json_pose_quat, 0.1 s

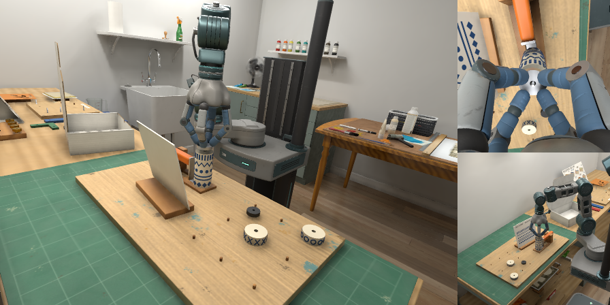R 428 141 159, 0 0 -100, -56 83 0, 22, tips 0 -22 155, 20 0 155, 0 19 155, -21 0 155. Base. Camera 889 626 374, -71 -61 -34, -68 73 10
{"arm": {"position": [0.428, 0.141, 0.159], "rotation": [0.001, 0.290, -0.957, 0.001], "gripper": 0.022, "thumb": [0.000, -0.022, 0.155], "index": [0.020, 0.000, 0.155], "middle": [0.000, 0.019, 0.155], "ring": [-0.021, 0.000, 0.155]}, "base": [0.000, 0.000, 0.000]}

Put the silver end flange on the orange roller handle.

{"arm": {"position": [0.428, 0.141, 0.150], "rotation": [0.000, 0.290, -0.957, 0.001], "gripper": 0.008, "thumb": [0.000, -0.015, 0.152], "index": [0.006, 0.000, 0.148], "middle": [0.000, 0.005, 0.148], "ring": [-0.006, 0.000, 0.148]}}
